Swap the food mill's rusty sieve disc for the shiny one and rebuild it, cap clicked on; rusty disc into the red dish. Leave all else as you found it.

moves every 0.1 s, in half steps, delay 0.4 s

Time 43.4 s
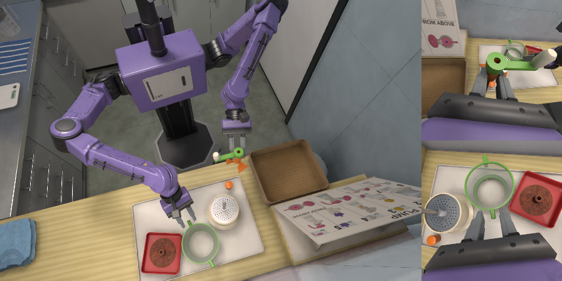C563 R471717283528584453415500448035e379658341 L515682329504560420400500496024e546622446

R500536500
R498552501
R498550501
R498538501502500499500
hold
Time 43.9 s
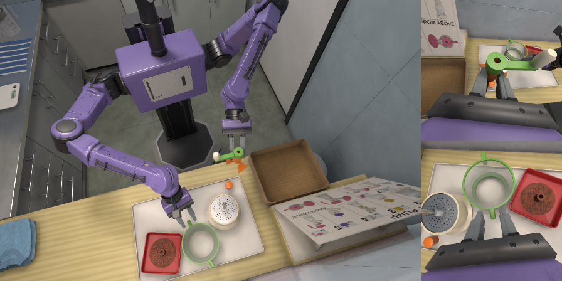C563 R471719283528584453415500448035e379659341 L515681329504560420400500496024e546622446

hold
hold
hold
R500500500500500500466
hold
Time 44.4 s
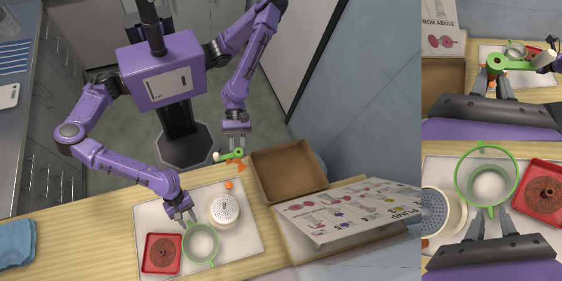C563 R471726283528584454415500448035e379662340 L515681329504560420400500496024e546622446

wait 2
R500496500
R500476500500494500500
R501452502500486500500
R504424502500474500500
R505408504500464500500
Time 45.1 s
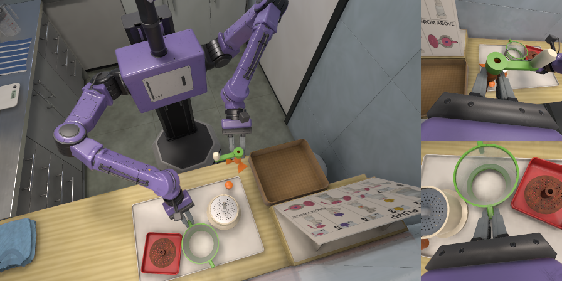C563 R471726283529584454415500448011e379662340 L515682329504560420400500496024e546622446

R506398505500456500500
R506394505499452498500
R509394506499450498500
R509394506499450498500
R510396507497450500500
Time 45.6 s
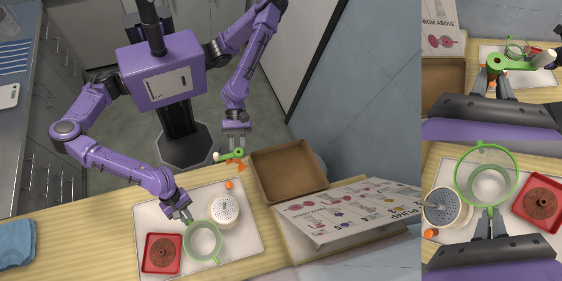C563 R471713283536584460425500434011e376658341 L515681329504560420400500496024e546622446

R513396511497450500500
R515398511500450500500
R519400513500450500500
R528406515500448500500
R537416518499448498500
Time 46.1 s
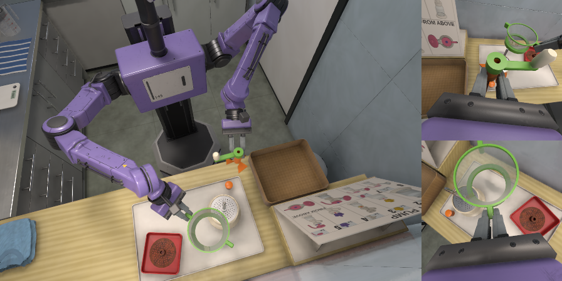C563 R473692285548584474452500412011e376654343 L515682329504560420400500496024e546622446

R541446520499450498500
R540478521499450498500
R532518517499450498500
R521544512499452498500
R510554507500460500500
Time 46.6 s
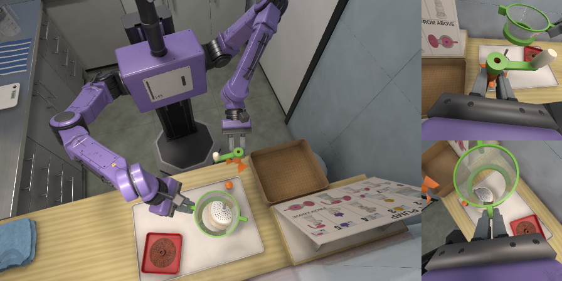C563 R479674288554584492485500401011e387650344 L515681329504560420400500496024e546622446

R505550506500468500500
R501534504
hold
hold
hold
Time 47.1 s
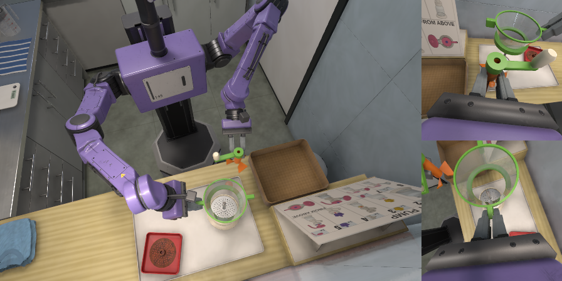C563 R483681290554584509516500401011e395654343 L515682329504560420400500496024e546622446

R500500500
hold
R500512500
R500534500
R500566500
R500596500502498499500
R500612500
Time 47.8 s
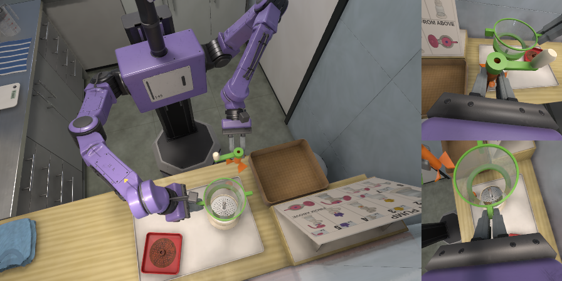C563 R483683290553584511520500402011e396655342 L515682329504560420400500496024e546622446

R498614501
R500598503
R498572501
R500550503
R498536501
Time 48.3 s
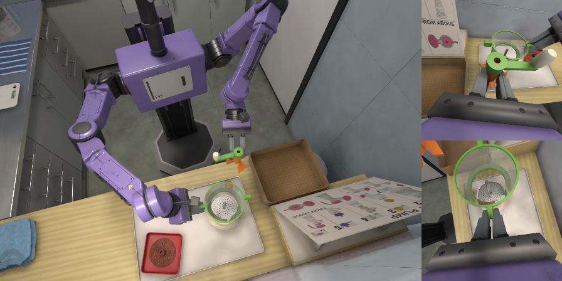C563 R483696290553584511520500402011e392661340 L515682329504560420400500496024e547622446

R500526500
hold
R500506500
hold
hold
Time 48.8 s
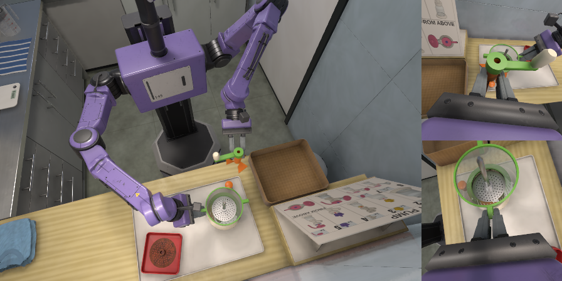C563 R483712290553584512520500402011e390669338 L515682329504560420400500496024e546622446

R500500500500500500529
hold
hold
hold
R494490499
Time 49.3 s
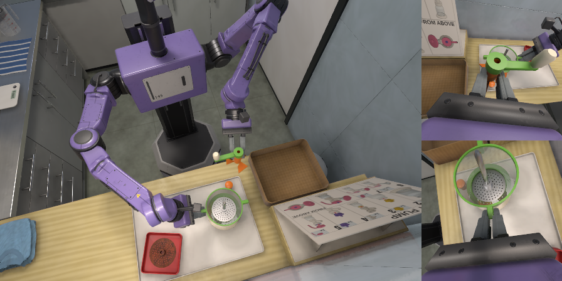C563 R483713290553584512520500402029e390669338 L515682329504560420400500496024e546622446

R484470499499502498500
R465454503499510498500 L494500485e502504482
R442446515499522498500 L485498459e502510454
R420448526500532497500 L474498425e487508421
R404458534501536494500 L463496394
R408468537501534494500 L453498373
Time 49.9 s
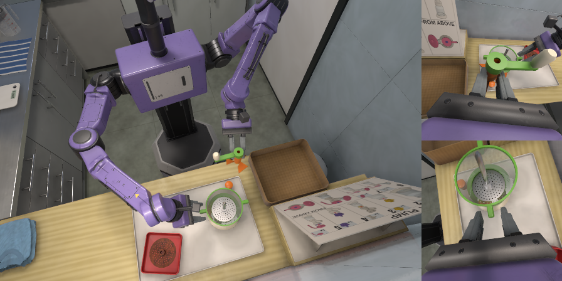C563 R481710290554584511519500402040e387668338 L515682329504560420400500496024e547622445

R422476532502528496500 L448500363
R448484523502518499500 L453508373
R472492513502510499500 L462516396
L475518431
L486512463
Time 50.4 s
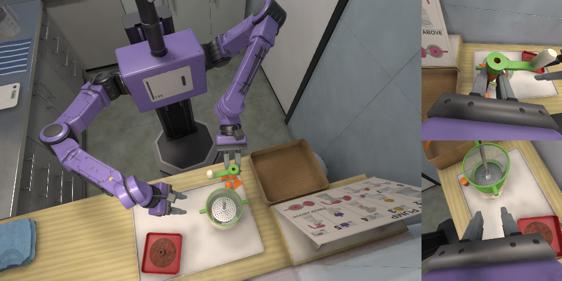C563 R465702296557582498497499400040e363664343 L508681309504561421400501495024e541624426

R500498503
hold
L500498500
hold
L502502499
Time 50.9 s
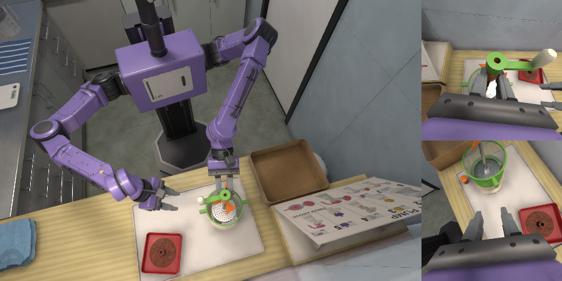C563 R461701297558582496493500400040e359664345 L503684295504560420400500496024e534628413

L500518500
L500536500
L500548500
L502554499
L503566500
L501578502e498520477
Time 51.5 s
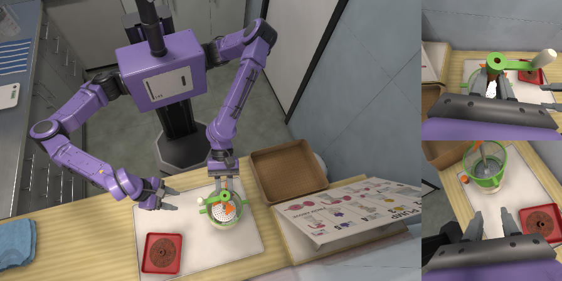C563 R461701298558582496493500400040e359663345 L503685295504560420400500496024e534629412

L504584502e499524474
L503578500
L503562500
L504548502
L503540500
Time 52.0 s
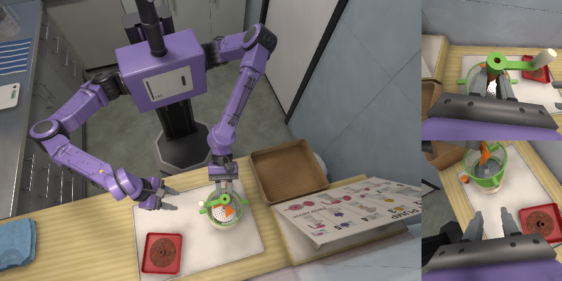C563 R461701298558582496493500400040e359664345 L503698295504560420400500496024e534632408

L503534500
L503524500
hold
hold
hold
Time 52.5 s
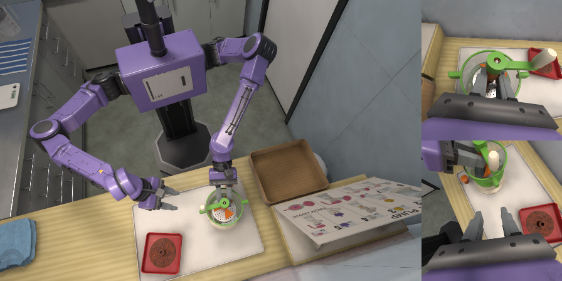C563 R461701298558582496493500400040e359664345 L503709295503560420400500496024e535637404

hold
L503500500501500502524
hold
hold
hold
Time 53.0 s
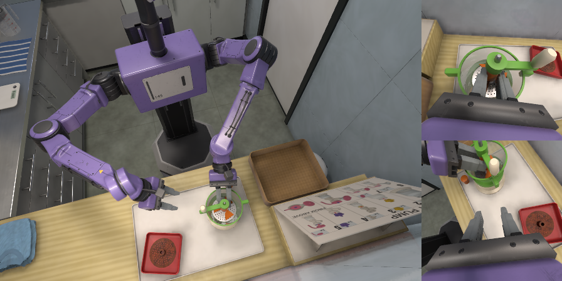C563 R461701298558582496493500400040e359664345 L503712295503560420400500496024e535638404

L498498504
L498486518
L500470537502500499500
L503448552510498500500
L508434563520498500500
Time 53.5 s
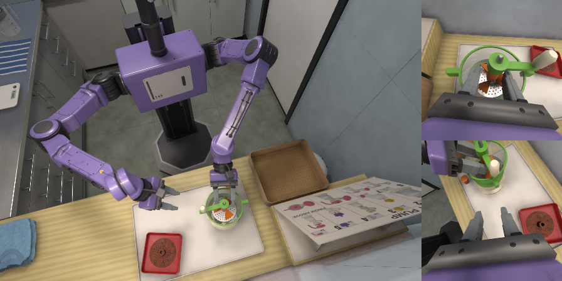C563 R461701298558582496493500400040e359664345 L504712295503560420400500496048e535638404

L519448578530500501500
L528478591537500500500
L529526588541502502500
L524566574544500503500
L515600551545500505500
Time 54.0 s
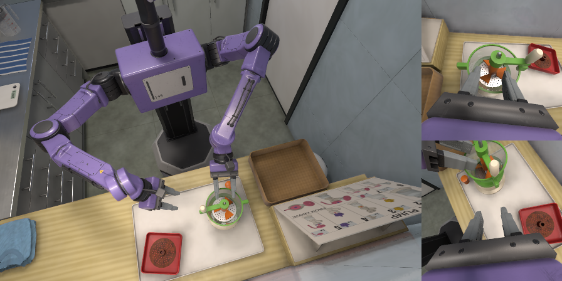C563 R461701298558582496493500400040e359664345 L505703305504566425400500495048e536629413

L508612531544500503500
L503602518533500501500
L500578510522500499500e494528460
L500548507510500500500e494514477
hold
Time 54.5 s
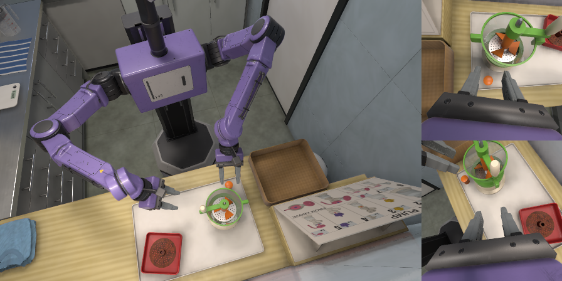C563 R461701298558582496493500400040e359664345 L509715318502585447400500495048e541631415

hold
hold
hold
hold
L500518500
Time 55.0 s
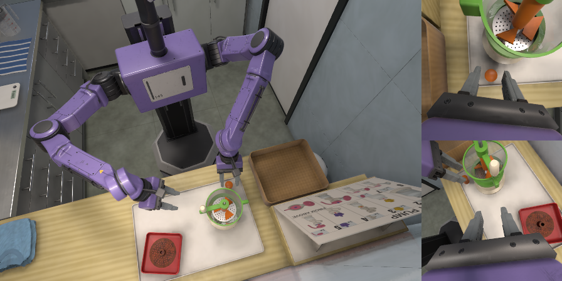C563 R461701298558582496493500400040e359663345 L509725319502589455400500495048e540635410

L498538501
L498552501
L498552501
L500536500
hold
hold
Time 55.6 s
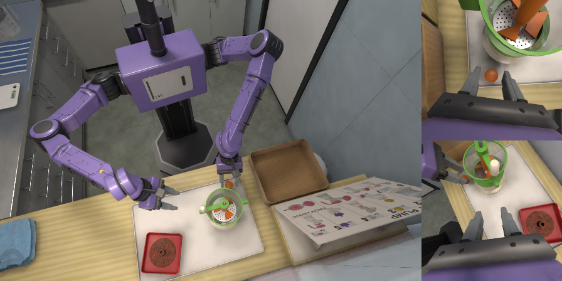C563 R461701298558582496493500400040e359663345 L509728319502589455400500495048e540636409

hold
hold
L500500500500500500460
L500500500500500500460
L500500500500500500460
L500500500500500500490
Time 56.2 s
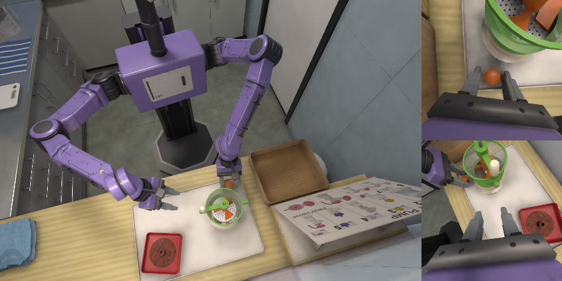C563 R461701298558582496493500400040e359663345 L509734319502589455400500496048e540638406

L500486500500500500490
L500464500500500500490
L499432498
L498402497
L497382492
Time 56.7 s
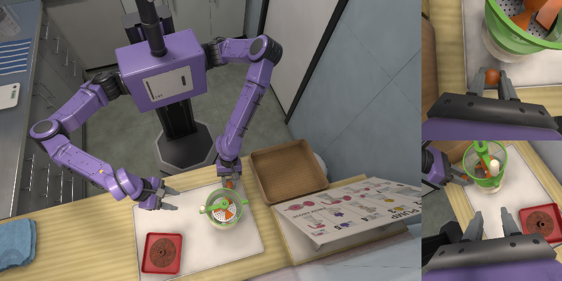C563 R461701298558582496493500400040e359663345 L509734319502589455400500496030e540638406

L496372488e497466534
L494372477e488470524
L492374469e480476510
L488382449e470486489
L483394431e458496469
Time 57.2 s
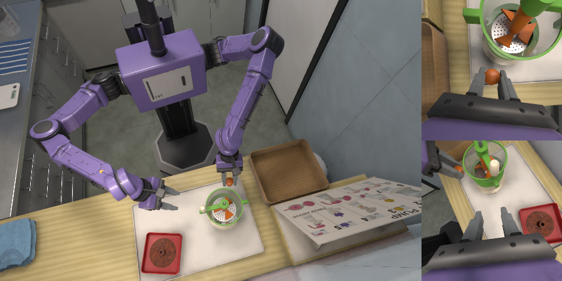C563 R461701298558582496493500400040e359663345 L509716318502589455400500495030e541633413

L479416412
L475438397
L474468403
L481498422
L488516452
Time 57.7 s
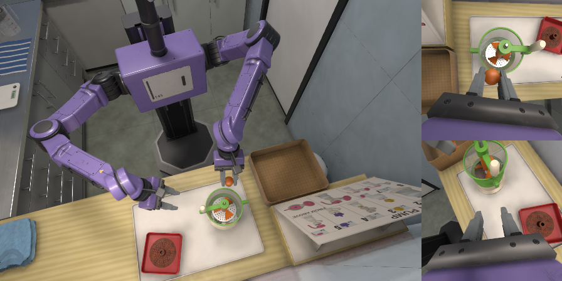C563 R461701298557582496493500400040e359663345 L507693308502590456400500496030e534630410

L495516476
hold
L500502497
hold
hold
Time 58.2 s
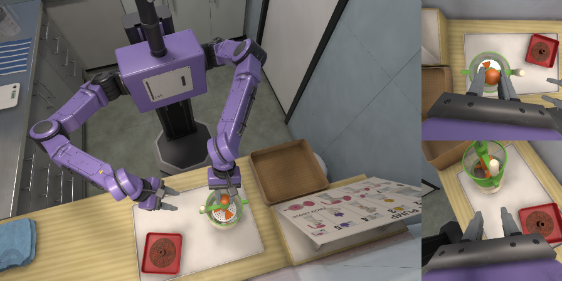C563 R461701297558582496493500400040e359663345 L503691294502590456400500496030e525637399

L500510500
L500520500
L500526500500502500500
L500528500
L501528502
L501528502
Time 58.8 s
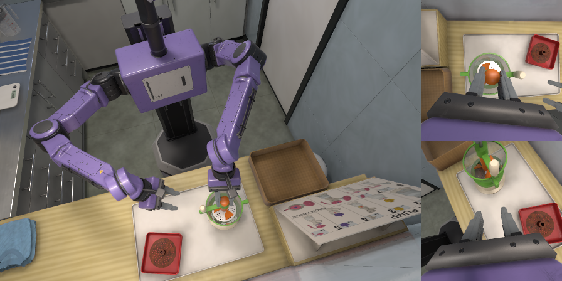C563 R461701298558582496493500400040e359663345 L503692293502589455400500496030e525637398

L500530500
L500530500
L500532500
hold
hold
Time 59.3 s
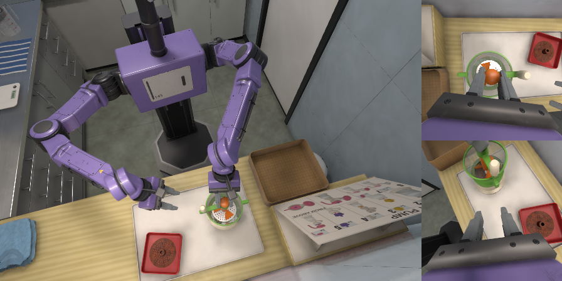C563 R461700298558582496493500400040e359663345 L503696293502589454400500496030e527639398

hold
L500520500
L500512500
L500504500
L500498500
L500496500
hold
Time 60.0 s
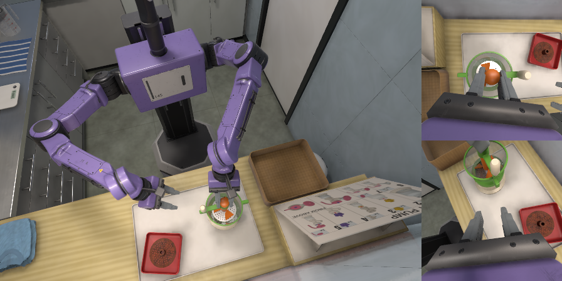C563 R461701298558582496493500400040e359664345 L503697293502589454400500496030e527639398

hold
hold
L500496500500500500530
hold
hold
hold
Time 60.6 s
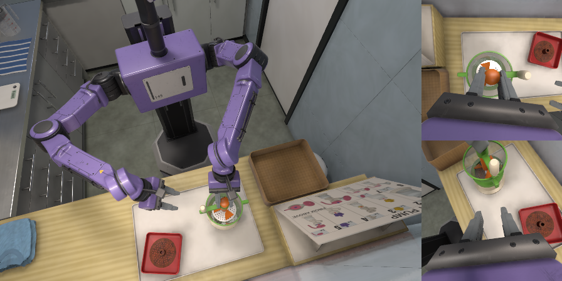C563 R461701298558582496493500400040e359663345 L503697293501589455400500496030e527639398

L502488503
L503462508
L511442532
L523440567e533448563
L536448602
L544460623
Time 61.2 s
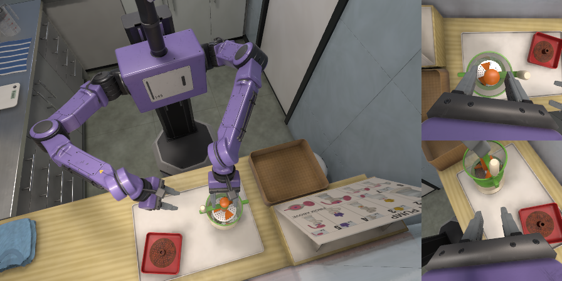C563 R461701297558582496493500400040e359663345 L503695293501589455400500497060e527638398

L543470622
L535478603
L523486572
L512494541
hold
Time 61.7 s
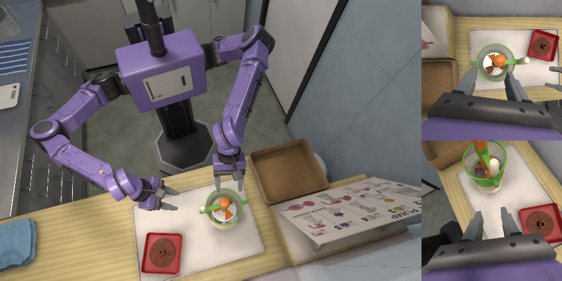C563 R461701298558582496493500400040e359663345 L509685309502589454400500496060e537628415

hold
hold
hold
hold
hold
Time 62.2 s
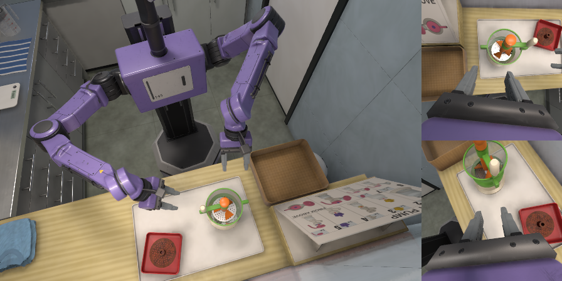C563 R461701298558582496493500400040e359663345 L513682320502589455400500497060e541626423

hold
hold
hold
hold
hold
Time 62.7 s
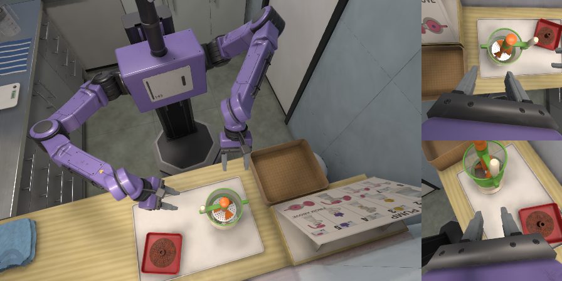C563 R461701298558582496493500400040e359663345 L513682320502589455400500497060e541626423

hold
hold
hold
hold
hold
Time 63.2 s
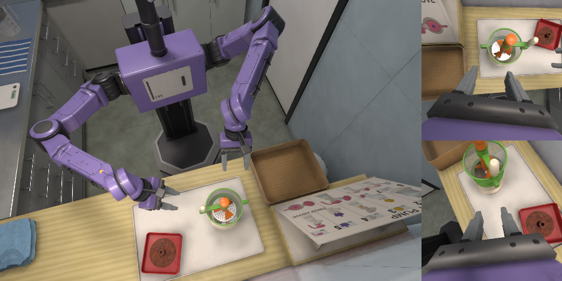C563 R461701298558582496493500400040e359663345 L513682320501589455400500496060e541626423

done
